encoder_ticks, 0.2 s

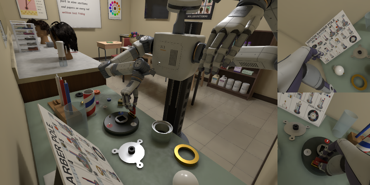R joints 60 22 -74 123 27 -99 98, 468 19 77, 5 26 -97, 99 -17 1, 4, tips 15 38 124, 24 56 125, 7 57 126, -10 42 56, -22 41 51. L joints 110 68 -70 99 90 -91 20, 520 360 383, 0 0 -100, -98 20 0, 96, tips 15 12 123, 21 -106 124, 4 -106 125, -13 -107 122, -28 -104 102. Torso joints 572. Base. Camera 932 446 470, -69 -58 -44, -66 75 5
2726,2302,1202,3444,2357,919,3168,4,15,38,124,24,56,125,7,57,126,-10,42,56,-22,41,51,3294,2824,1247,3171,3077,1010,2278,96,15,12,123,21,-106,124,4,-106,125,-13,-107,122,-28,-104,102,572,0,0,2048

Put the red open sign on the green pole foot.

2714,2303,1188,3441,2329,927,3176,0,16,48,121,23,51,123,6,52,123,-10,42,56,-22,41,51,3294,2824,1247,3171,3077,1010,2278,96,15,12,123,21,-106,124,4,-106,125,-13,-107,122,-28,-104,102,572,0,0,2048
